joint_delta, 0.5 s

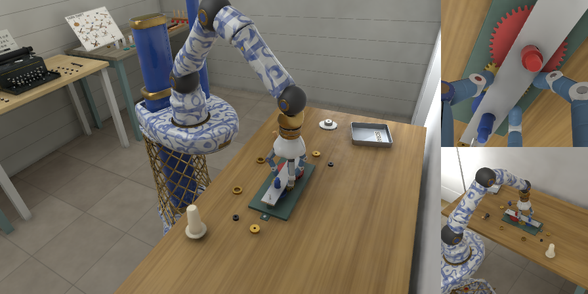R joints 0 36 4 96 -4 49 -15, 551 31 889, 0 0 -100, 93 37 0, 51, tips 0 -35 146, 27 17 146, -27 17 146. Torso joints 516. Base. Camera 1027 -524 1504, -68 46 -57, 60 79 -8

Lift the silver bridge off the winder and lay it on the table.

R501484501494502522499484t500507499i497496499m504495499 B500500500
